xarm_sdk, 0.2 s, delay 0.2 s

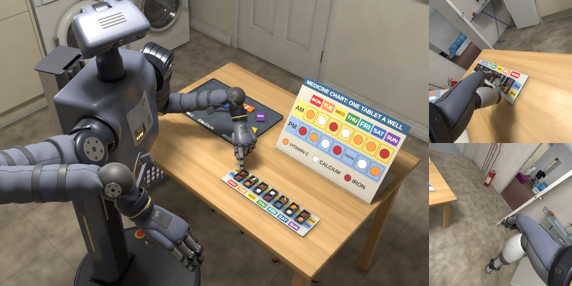R 382 -380 390, 0 0 -100, 100 0 0, 96, tips 15 -12 123, 21 106 124, 4 106 125, -13 107 122, -28 104 102. L 346 287 57, 4 -5 -100, -57 82 -7, 0, tips 32 -78 95, 29 -110 121, 5 -40 64, -10 -38 59, -22 -37 54. Base. Camera 661 -912 1236, -24 70 -67, 95 33 0
right.set_servo_cartesian([382.2, -379.6, 390.0, -180.0, -0.1, 90.0])
right.set_gripper_position(850)
right.move_thumb(14.9, -12.0, 123.1)
right.move_index(21.1, 105.6, 124.2)
right.move_middle(3.9, 106.3, 125.3)
right.move_ring(-12.6, 106.7, 121.6)
right.move_little(-28.2, 104.4, 102.2)
left.set_servo_cartesian([346.3, 286.9, 56.6, -176.1, 0.2, -145.3])
left.set_gripper_position(0)
left.move_thumb(32.3, -77.9, 94.5)
left.move_index(29.2, -109.5, 121.3)
left.move_middle(5.4, -39.9, 64.3)
left.move_ring(-9.6, -37.7, 58.9)
left.move_little(-22.0, -37.3, 54.3)
base.move(0.0, 0.0, 0.0)

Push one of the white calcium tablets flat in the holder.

right.set_servo_cartesian([382.6, -379.3, 390.0, -180.0, 0.0, 90.0])
left.set_servo_cartesian([391.5, 287.2, 55.4, -176.1, -0.2, -166.5])
left.move_thumb(32.2, -78.0, 94.4)
left.move_middle(5.5, -39.9, 64.2)
left.move_ring(-9.6, -37.8, 58.9)
left.move_little(-21.9, -37.5, 54.7)
